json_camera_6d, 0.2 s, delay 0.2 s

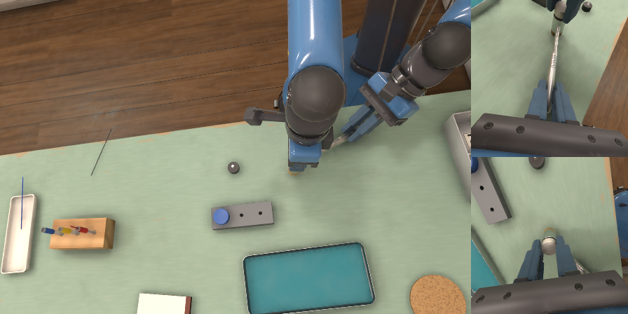R 119 3 685, 4 39 92, 6 -92 39, 24. L 239 -51 728, -51 60 62, -48 -79 37, 14. Camera 1572, -16 -32 -93
{"right": {"position": [0.119, 0.003, 0.685], "rotation": [-0.997, -0.038, 0.063, 0.059, -0.919, 0.391], "gripper": 0.024}, "left": {"position": [0.239, -0.051, 0.728], "rotation": [-0.714, 0.112, -0.691, -0.483, -0.793, 0.371], "gripper": 0.014}}

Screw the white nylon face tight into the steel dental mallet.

{"right": {"position": [0.119, 0.003, 0.685], "rotation": [-0.523, -0.774, 0.356, 0.851, -0.495, 0.174], "gripper": 0.019}, "left": {"position": [0.239, -0.051, 0.728], "rotation": [-0.714, 0.113, -0.691, -0.484, -0.793, 0.370], "gripper": 0.000}}
